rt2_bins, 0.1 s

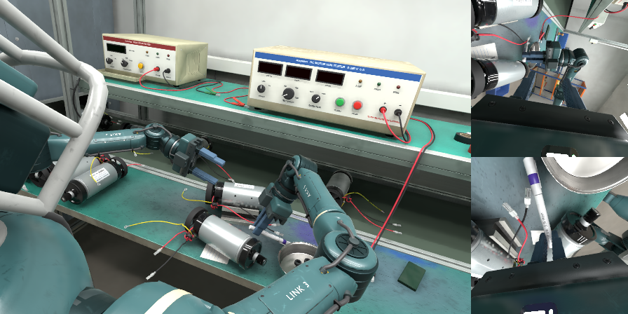R 562 -182 72, -17 38 -91, -91 -42 0, 11. L 578 -39 200, 0 -96 -26, 0 -26 96, 54. Camera -69 -321 579, 85 30 -42, 38 -92 10

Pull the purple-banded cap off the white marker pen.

0 124 130 140 136 131 130 255 128 128 128 128 128 128 130
